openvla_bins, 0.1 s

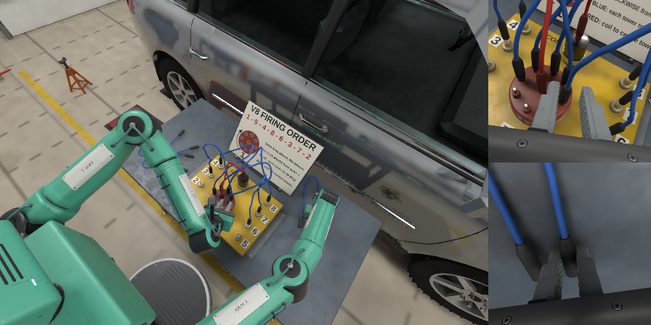R 303 295 1026, -14 70 70, 94 32 -13, 15. L -71 159 839, 22 -32 92, 95 29 -13, 22. Base. Camera 1023, 6 -53 -85

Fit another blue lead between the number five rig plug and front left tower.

128 128 128 128 128 128 1 128 128 128 128 128 128 52 128 128 128
